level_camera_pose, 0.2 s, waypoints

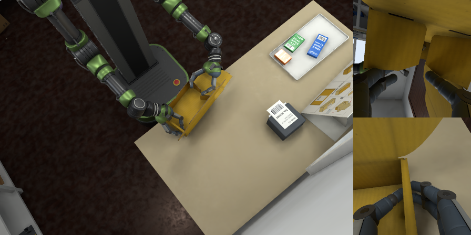R -200 1482 418, 53 65 -55, -68 -7 -73, 5, tips 0 -18 144, 12 4 146, -12 4 145. L -103 1435 607, -60 13 -79, 80 14 -58, 47, tips 0 31 145, 12 -33 146, -12 -32 146. Base. Camera 2334, -13 94 31, 99 14 0
R450870355553565445432493427005t500500500i500500500m500500500 L474859402440513421580514442047t500500500i500500500m500500500 B500500500

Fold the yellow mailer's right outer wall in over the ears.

R450874355555560443432493427000t500507498i500495497m500494497 L474861403440513421580511441049t500503500i500501500
